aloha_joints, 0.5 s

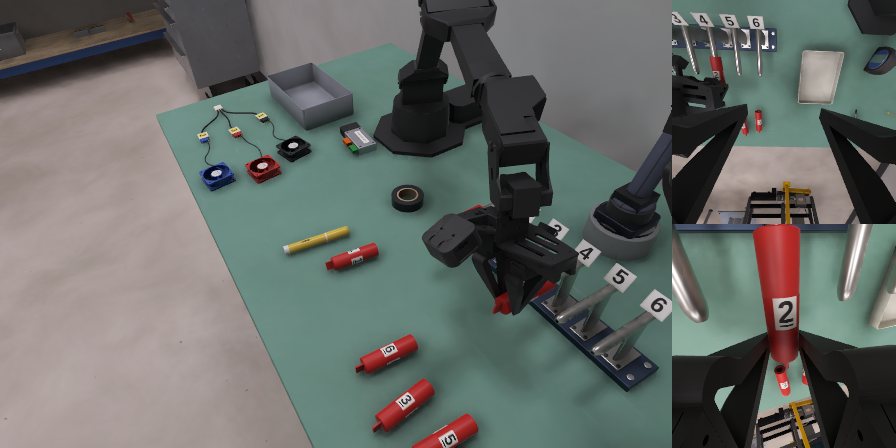R joints 64 35 64 1 64 65, 305 50 96, 11 26 -96, 0 97 26, 22. L joints 51 0 76 -1 106 50, 279 203 301, 1 2 -100, 2 100 2, 66. Camera 620 271 566, -29 -68 -68, -88 47 -9
[0.894, -0.007, 1.320, -0.017, 1.842, 0.867, 1.00, 1.125, 0.611, 1.120, 0.014, 1.125, 1.131, 0.34]

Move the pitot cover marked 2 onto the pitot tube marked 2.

[0.894, -0.007, 1.320, -0.017, 1.842, 0.867, 1.00, 1.019, 0.731, 0.907, 0.046, 1.230, 1.031, 0.18]
